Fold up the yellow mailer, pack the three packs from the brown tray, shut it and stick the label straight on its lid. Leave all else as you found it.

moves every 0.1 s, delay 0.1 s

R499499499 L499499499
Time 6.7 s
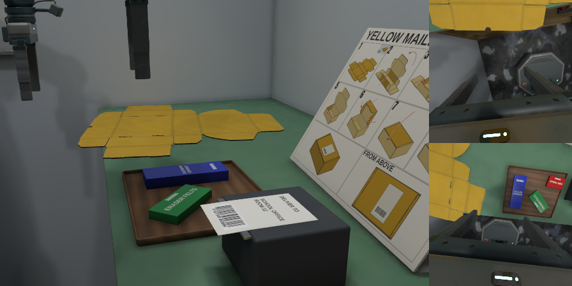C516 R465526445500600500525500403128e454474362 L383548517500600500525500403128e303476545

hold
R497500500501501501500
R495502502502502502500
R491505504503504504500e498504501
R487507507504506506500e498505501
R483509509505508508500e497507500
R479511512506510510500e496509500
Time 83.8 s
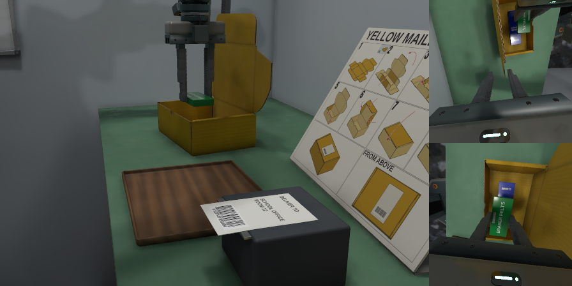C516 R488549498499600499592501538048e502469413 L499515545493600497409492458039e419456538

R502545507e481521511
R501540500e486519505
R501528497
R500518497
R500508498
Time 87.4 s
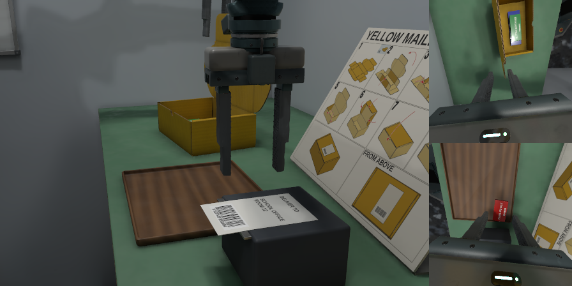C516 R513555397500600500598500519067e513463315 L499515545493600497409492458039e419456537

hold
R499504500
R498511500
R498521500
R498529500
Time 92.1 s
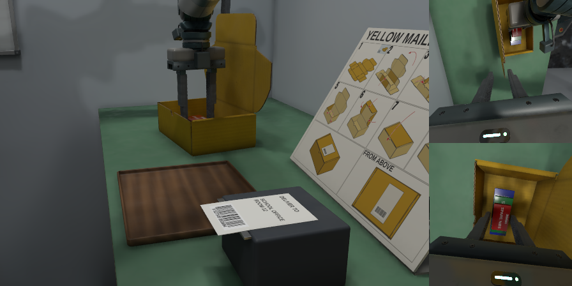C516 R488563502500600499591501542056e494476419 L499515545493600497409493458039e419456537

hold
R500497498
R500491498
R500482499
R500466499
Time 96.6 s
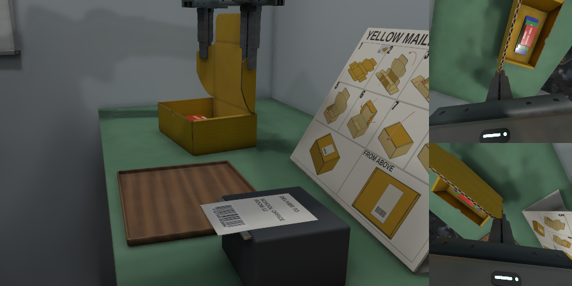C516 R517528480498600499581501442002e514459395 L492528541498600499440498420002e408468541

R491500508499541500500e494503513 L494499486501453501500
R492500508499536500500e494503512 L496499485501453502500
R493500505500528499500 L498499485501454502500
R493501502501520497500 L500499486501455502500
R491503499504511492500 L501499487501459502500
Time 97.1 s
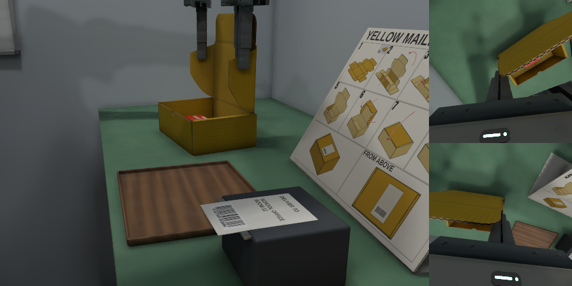C516 R514528484498600499539500408002e512461399 L491528535499600499506499400002e407473540

R488505495506505487500 L501499488500464502500
R486508493508501482500 L499499490500472501500
R484510491509500479500 L497500491500480499500
R483514491510500477500 L493501493502488495500
R482517490511500476500 L488503494504494491500
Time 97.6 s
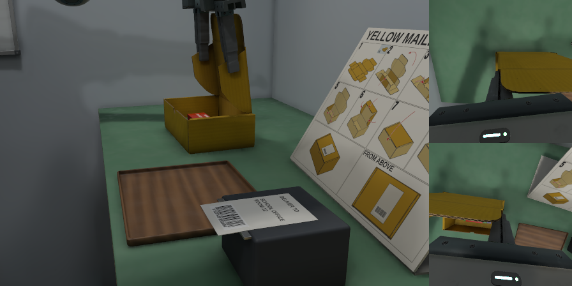C516 R508530482518598509532502405002e514463394 L491529531503600501549500413002e407478538

R482520491511499476500 L484506494506498487500e465515512
R482522491510499477500 L482508494508499485500
R484523492509499479500e490524502 L481511494509499483500
R486524493509500481500e489524504 L480513494509499482500
R489522494507500485500 L480515493510499481500
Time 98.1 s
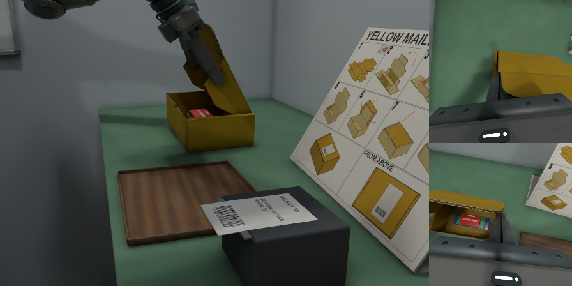C516 R501536479553581524534506406002e512471391 L485532528530595513550496414002e389487543

R492519495506500489500 L482516493510499481500
R495515495503499494500 L485517493510499481500
R497511495501500497500 L489516494510499480500
R499507496 L492514494509499482500
L494510496509500483500
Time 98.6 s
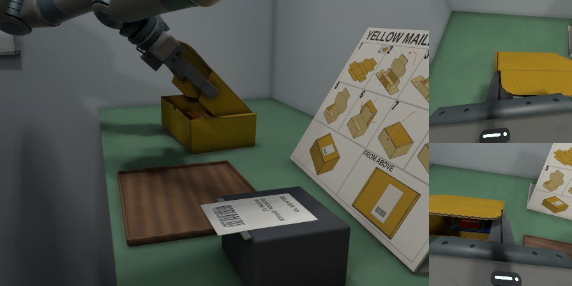C516 R499542478566568531536508407002e508479393 L478540525554581525550493413002e367497543

L496506497507500487500
L497504497505500490500
hold
hold
hold
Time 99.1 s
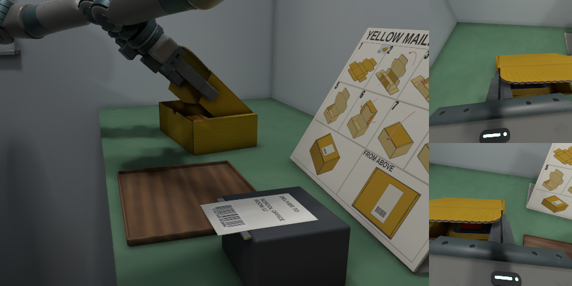C516 R499542478567568531536507407002e507480393 L476542524564571529549493413002e357502540

hold
hold
R500500498
R500500497
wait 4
R498498498499500503517
R494493495499499502500
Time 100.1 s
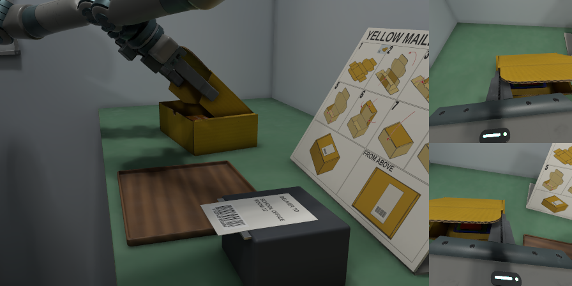C516 R499542478567568531536507407002e508480393 L476542524564571530549493413002e357502540

R490486491498498502511
R486480485498498500500
R485478479497498500500e507489496
R491480470496496498500e511487488
R500483463494493498500e516481478
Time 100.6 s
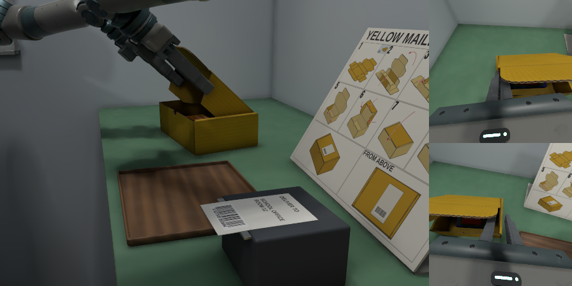C516 R495537473565569531538506408024e509478392 L476542524565570530549493413002e356503539

R508484463488486497500
R512482469482479498506
R512481478477470500500
R510481486474465502519e523439471
R502486494474461503500e517441479
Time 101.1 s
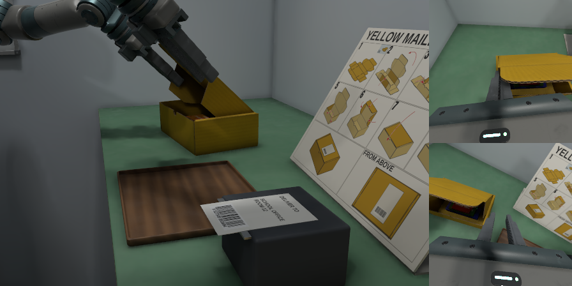C516 R497529460560574532559487420030e517464381 L477542524565570530549493413002e356503539

R494491501476460504521e511445489
R486495508478460505500
R483496514479461506520
R481496523481462506500
R480496531482463506500
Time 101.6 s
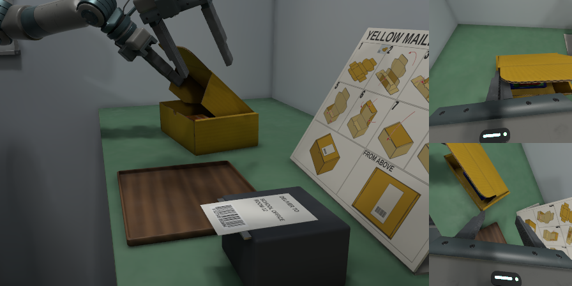C516 R495526461536588531593471475090e522441377 L477542524565570530549493413002e356503539

R479496538485466505500
R478497542487469505500
R477501544490475505500e484493546
R478505544493480505497e482501546
R480510540495486505500e482509541
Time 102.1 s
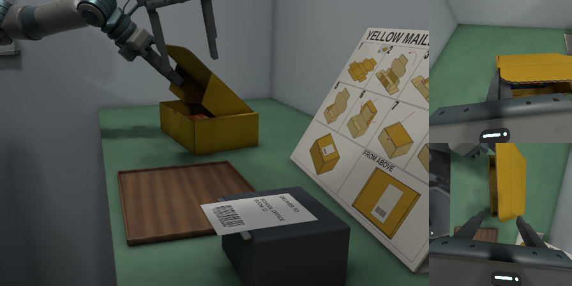C516 R486525477514597522594480529090e518432394 L477542524565570530549493413002e356503539

R483513534497491504500e485514534
R488512523498495503500e489512523 L499499499
R492508513500498502500e493509513 L498497499500500499517
R496506504500499502500e497507506 L492492498501500500500
R497503500e499506502 L486485497501501500511
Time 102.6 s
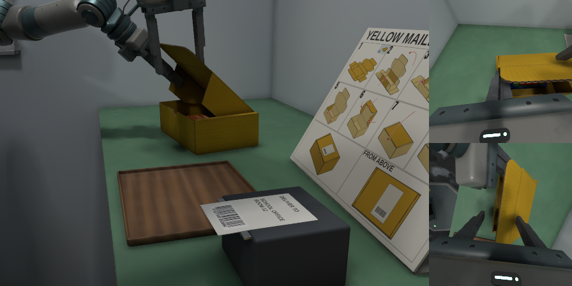C516 R480530491506598517590487543087e511435407 L476542525565570531549493413013e356503539

R498502498e500506500 L479480498502501501500
R498502498 L474477501502502501500
R497503497 L471479512504503502500
R496504497 L473483522505506503500
R493508495498501499500 L491488530500507507500
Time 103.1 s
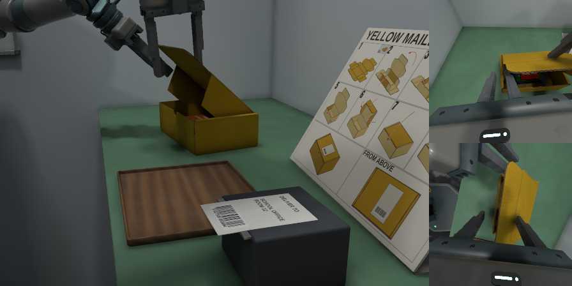C516 R479531492505598518589488543087e511437408 L467535525565570531547496412024e349498543

R490513494497501499500 L512491534493507511503
R487520493497500499500 L534493534485507515500
R486525492498500501500 L547494533480507518511
R486527492 L554498522478507518500
R488527493 L557504509478506516500
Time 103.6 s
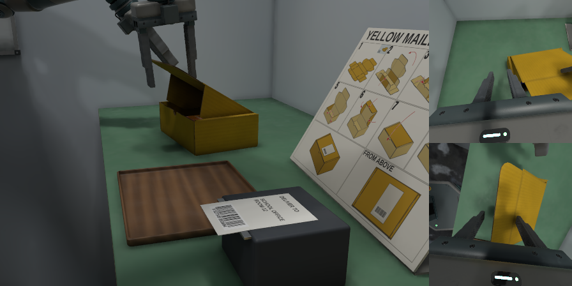C516 R475538490506599514590488543087e510441410 L473532540555582516538492408037e355485552

R490526493500500501500e496517504 L556512496479506515511
R492524494499500501500 L554520485480505513500
R494522495499500502500 L552526476480504512500
R495518497499500502500 L548532463480503510511
R497514498 L542537450480502509500
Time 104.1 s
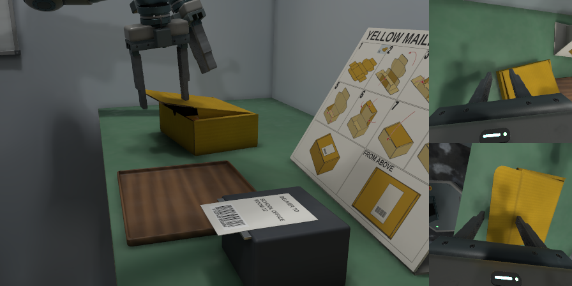C516 R471549488505599513590490543087e508448412 L498538540535592482534470411048e389482546

R498510498 L536541442482501507500
L530543440484500506500
L523541448489500505500
L514539458493500505500
L506530472497500504500
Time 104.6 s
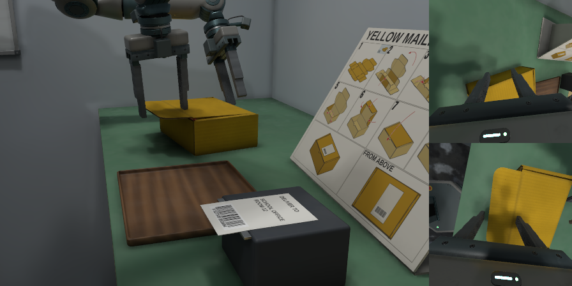C516 R470553487504599513590491543087e507451412 L514555518524587457536451421059e415486526

L501518485
hold
hold
hold
L499498499
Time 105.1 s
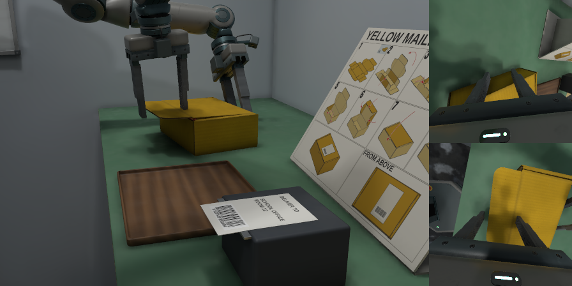C516 R470553487504599513590491543087e507451412 L516563511520587454538450422059e421488519

hold
R503500500 L498498497
R511501502 L497498495e502497500
R516501504500501500525 L495499494e500499502
R516502504 L496499494
R514501504500500500514 L496499495
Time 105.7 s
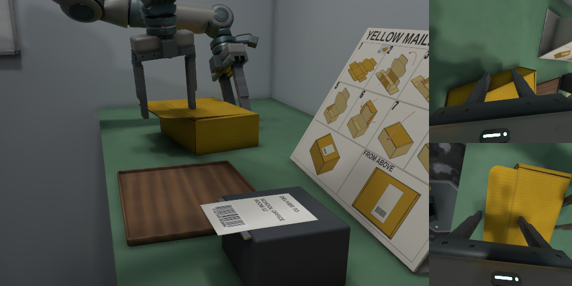C516 R474553488504599513590491543112e508451411 L515563510521587455538450422059e420488520

R513500504
R512500504501500499500
R510501503502500496500
R510503502504501492500
R509503502506501487500
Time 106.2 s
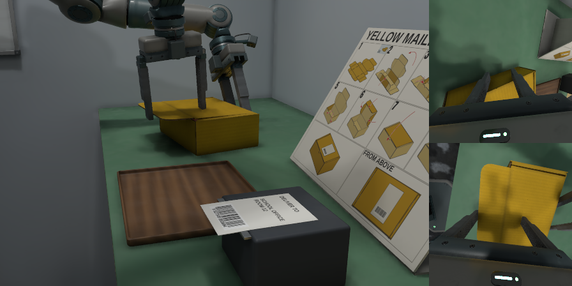C516 R477554490505599513590490543117e508452411 L515563510522587455538450422059e419489521

R509504502508501484500
R510503503509501481500e493500511
R511500504509501481500
R512495505509501482500
R515488506507501485500
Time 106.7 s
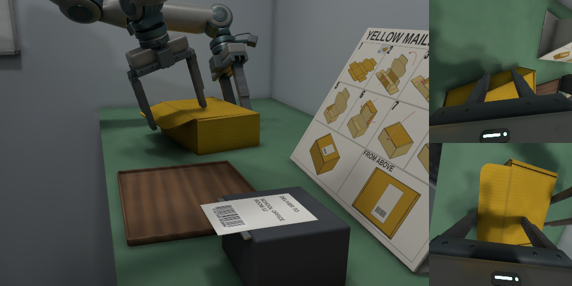C516 R478556490525594523585467541118e506452414 L516563510522587455538450422059e419489521

R517483507505501489500 L495501496
R518480507
R517479507501500499500 L498499498500501501500
R517481507499500503500
R517484506498500505500 L499499498
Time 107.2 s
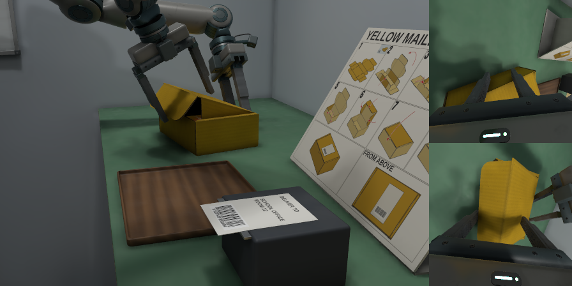C516 R484550493534590528581457539116e506449415 L515563509521587455538450422059e419489521

R516490506497501506500
R515495506497501507500
R514500505497501507494
R512502505497500507500
R509503503497500508489
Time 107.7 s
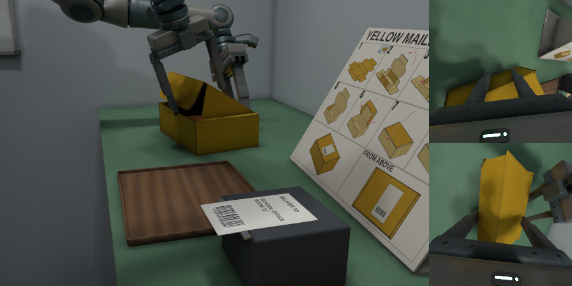C516 R490548496524594523586468541110e508445413 L515563509521587455538450422059e419488520

R506504502496500510500e500505499
R504506501495500512497e499508500
R502507500494500513500e497511503
R499508499493500515500 L498494503500501499500
R494509497493500515500 L498485510501501498500
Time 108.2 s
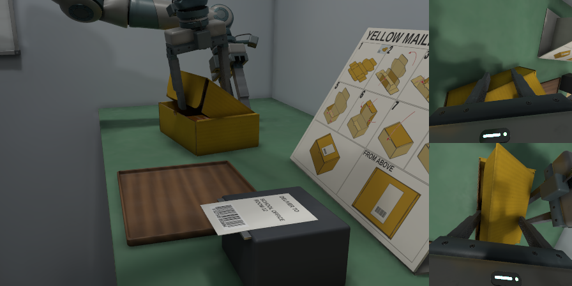C516 R493549497509598516589485542103e508447412 L515563509521587455538450422059e419488520

R492511496494500515500 L495475522503500496500
R490510495494500513500 L490469532504500496500
R489510495495500511510 L481466544506500497500
R489511495496500510500 L475463555508500498500
R491511495497500508508 L472467551510504498521
